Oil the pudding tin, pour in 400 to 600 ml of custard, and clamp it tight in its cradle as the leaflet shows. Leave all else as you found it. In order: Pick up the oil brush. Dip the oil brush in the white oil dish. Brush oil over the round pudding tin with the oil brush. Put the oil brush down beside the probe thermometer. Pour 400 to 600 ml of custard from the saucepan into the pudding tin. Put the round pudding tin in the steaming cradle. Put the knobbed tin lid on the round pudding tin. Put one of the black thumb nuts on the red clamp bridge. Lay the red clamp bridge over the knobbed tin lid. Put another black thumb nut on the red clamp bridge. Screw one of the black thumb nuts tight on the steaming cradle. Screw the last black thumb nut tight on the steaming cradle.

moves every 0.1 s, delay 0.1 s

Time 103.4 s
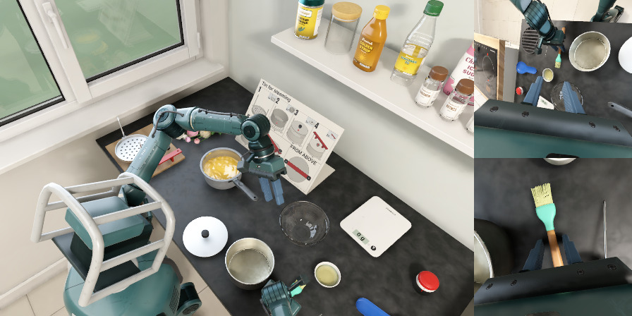C548 R541773339524594525572500430036e531689258 L529698382526583450446555563039e451677442

R500474500
R500469500
R500471500
R500480500
R500489500
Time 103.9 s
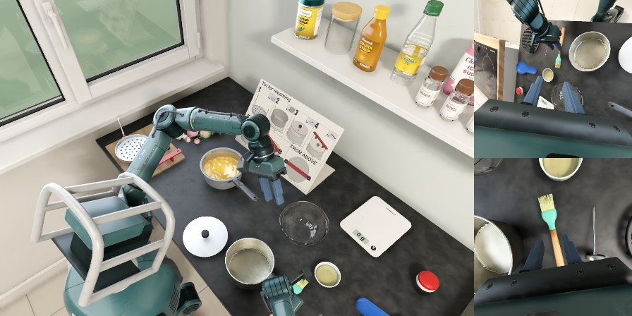C548 R541761339524594525572500430036e529685255 L529698382526583450446555563039e451677442

R500497500
hold
hold
R501495503e499494503
R501488506
R502478511
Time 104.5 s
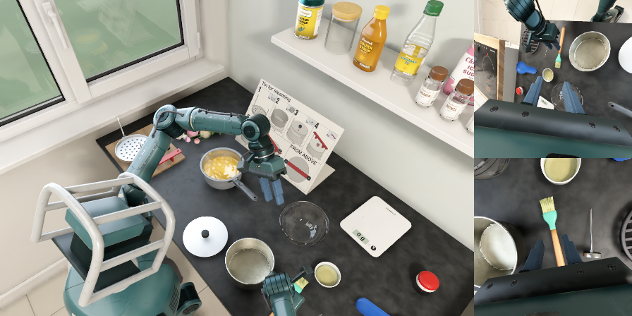C548 R541757340524594525572500430036e528683255 L529698382526583450446555563039e451677442

R503470514
R504466516
R504466516
R503475513
R502483509
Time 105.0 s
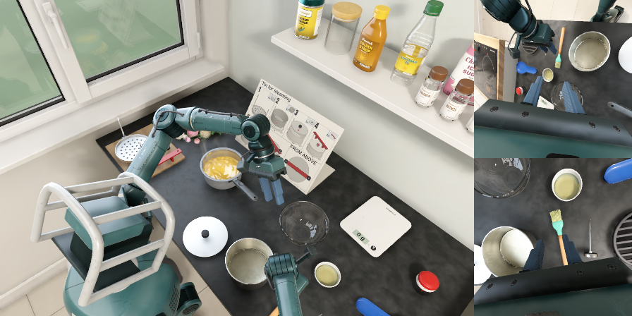C548 R543743347524594525572500430036e527677260 L529698382526583450446555563039e451677443

R501492504
hold
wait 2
R500500500
B500501500
B499504500
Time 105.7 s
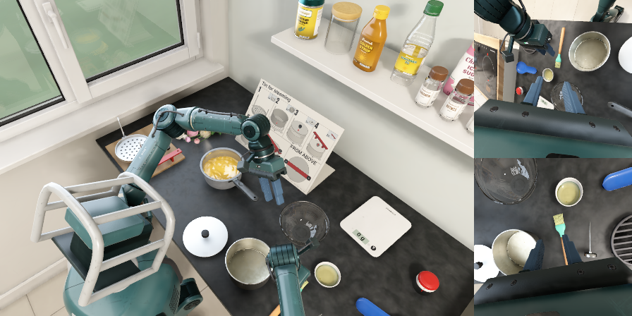C548 R543738349524594525572500430036e526675261 L529698382526583450446555563039e451677443

B499509501
B498515502
B497520503
B497524503
B496528503
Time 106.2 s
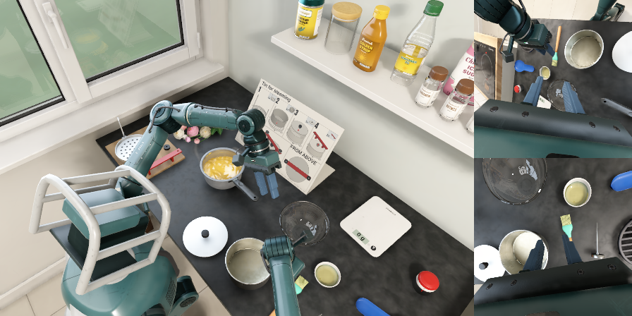C548 R540738356524594525572500431036e524675267 L525698389526583450446555563039e447677447

B496531503
B495534503
B495536504
B495538504
B495539505
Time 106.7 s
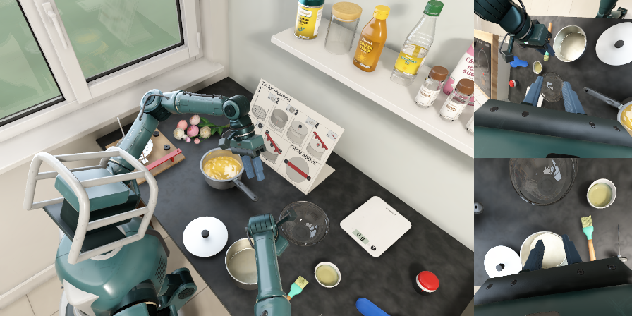C548 R530738372523594525573500432036e516675282 L515698405527583450445555562039e437677462

B495539504
B495539504
B495537504
B495535504
B495532504
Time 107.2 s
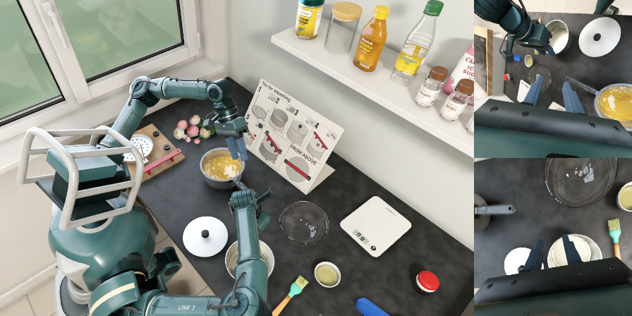C548 R519738391523594526574500433036e506675301 L504698424527583451444555561039e425677480

B496529503
B497526503
B497522502
B497517502
B498512502
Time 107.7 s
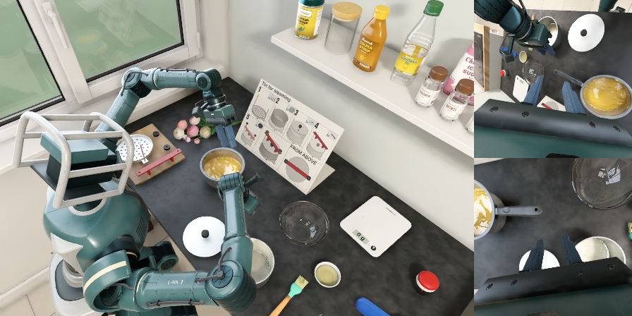C548 R511738404523594526575500433036e499675315 L495698436528583451443555561039e416677492

B499507501
hold
hold
hold
hold
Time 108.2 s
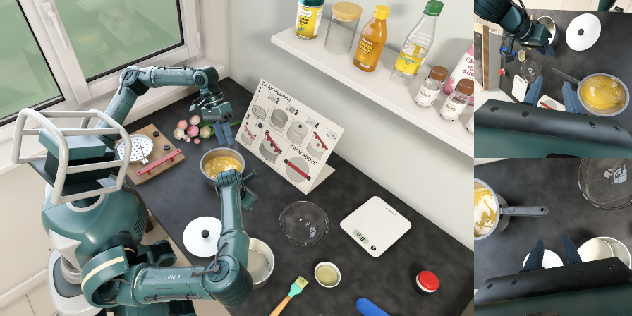C548 R510738406523594526575500434036e497675318 L494698438528583451443555561039e413677495

hold
R499500504501504503519 L497505506501501502497
R499501508503509506500 L494512513503501504500
R498502515506517511500 L490522524506502506500
R496502520507523515500 L487530532508503508500
R496501525508528518500 L484536538509504511500
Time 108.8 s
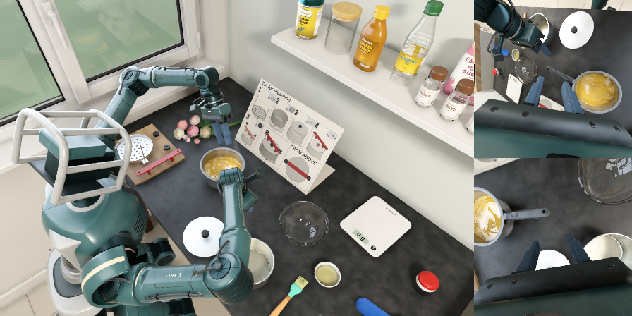C548 R509739409518594527566509425055e498676320 L492703443523586454442550564036e412678497

R496502526507529519500 L483537540509504512500e494509507
R496502526506530520500 L482537542510504512500e494507506
R496502526505529520500 L482536541510504511500e495506505
R496501526504529521500 L482537541511504511500
R496502525502529522500 L483536541510504511500
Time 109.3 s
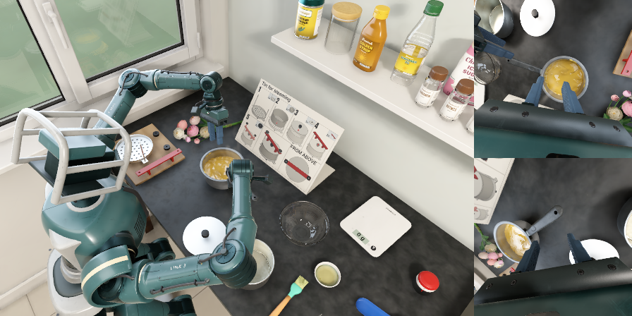C548 R507739422501594534513533406055e500679330 L483722464503595468439527575036e409683500

R496501526501529522500 L483534540510503511500
R495501526500529522500 L484532537509503511500
R495501526499528522500 L488524528507503508500
R496501525498527523500 L492516518505502505500
R497501524497526522500 L496507509
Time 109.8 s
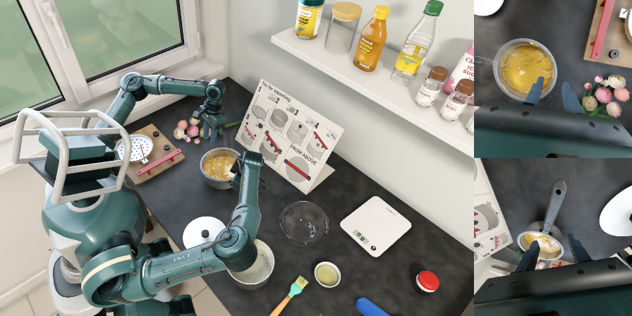C548 R505740436483591539452527417055e501683341 L474738483483597484441504581036e409688503

R497501522496524521500 L499503503501500501500
R497501517496519516500
R498500512497512511500
R499500506499506505500
hold
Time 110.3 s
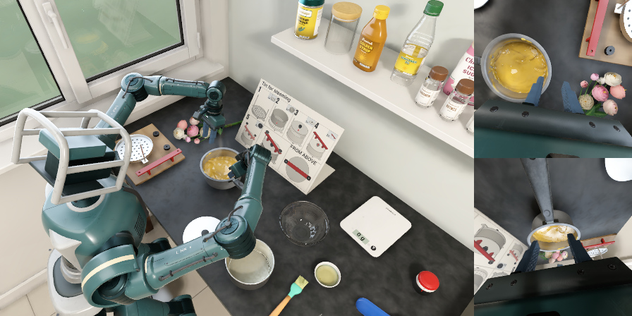C548 R504741445470585542420501440055e501687350 L474740486481597486441501581036e409689503

hold
hold
hold
R501508499501500501500 L501508499500501500500
R502518498502501502500 L502519499e503504500
R504530497503502503500 L503531498500502501500
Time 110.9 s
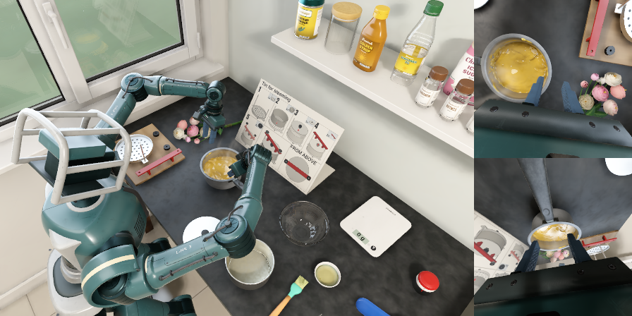C548 R504742446469585544419500442055e501688350 L474741485481597486442501581036e409689503

R505535496504503503500 L504536498500502501500
R504534497 L503535498500502501500
R503528498502501501500 L502530499
R501520500 L501520499
R500514499 L501514500
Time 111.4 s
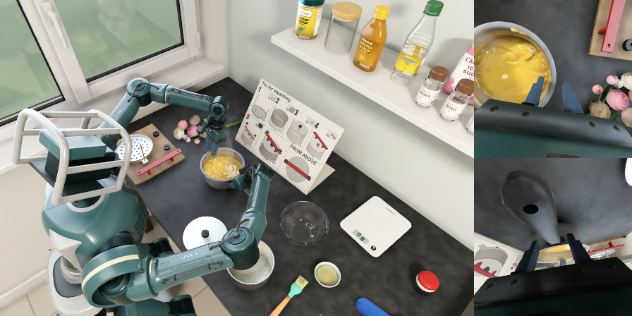C548 R505757444467581548417500444055e504698347 L475757484479597486444500583036e412695503

R500507500
L500502500
hold
R500499500500500500460 L500500500500500500464
R500499500500500500460
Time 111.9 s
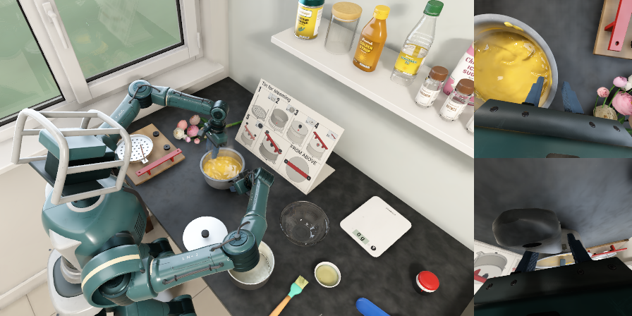C548 R506761444467581549417500444055e505700347 L475761484480597486444500583036e413697503

R500500500500500500460
R500500500500500500460
R500500500500500500466
R501500500
hold
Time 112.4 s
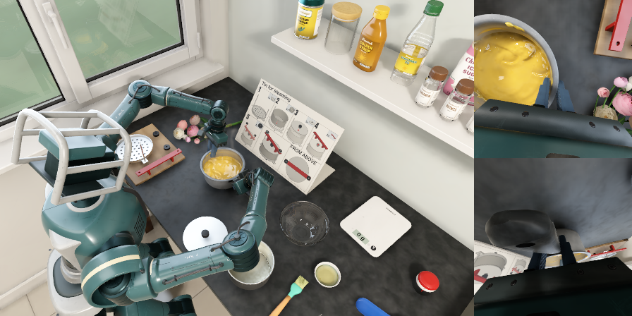C548 R505761444467581549417500444025e505700347 L476761484480597486444501583015e412697503

hold
R501499500 L499499500
R501497500 L499497500
R501493500 L499494500
R501488500 L499489500
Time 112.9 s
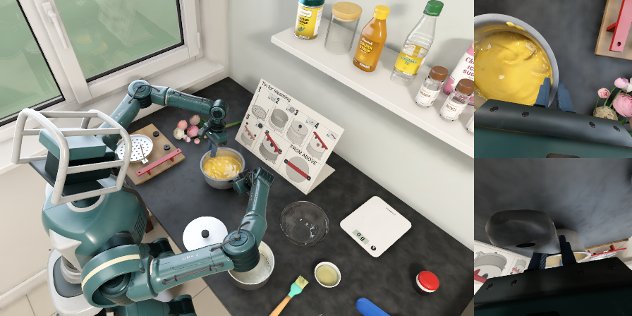C548 R505761444467581549417500444025e505700347 L476761484481597485443502582014e412697504

R501481500e498486501 L499483500e501489497
R501478500 L499479500e500488497
R501475500 L499478500e500489497
R501476500 L499480500e501491497
R501481500 L499485500e501492497
